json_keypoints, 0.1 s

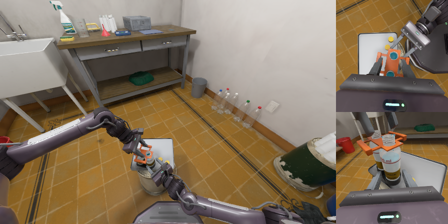R 400 91 464, 68 62 -39, 67 -74 0, 58. L 433 135 569, -5 -46 -89, -99 11 0, 52. Base. Camera 136 1 1149, 72 0 -69, 0 -100 0
{"right": {"points": [318.4, 17.3, 511.8, 374.0, 120.1, 464.4, 426.4, 62.3, 464.5]}, "left": {"points": [438.6, 190.1, 675.6, 397.0, 139.4, 568.9, 468.2, 131.4, 569.1]}, "base": [0.0, 0.0, 0.000]}

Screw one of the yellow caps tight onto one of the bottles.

{"right": {"points": [288.5, -11.9, 519.4, 341.2, 92.9, 471.8, 396.6, 33.9, 471.9]}, "left": {"points": [425.6, 174.1, 702.4, 405.3, 115.2, 595.3, 466.0, 126.5, 595.4]}, "base": [0.1, -0.1, 0.000]}
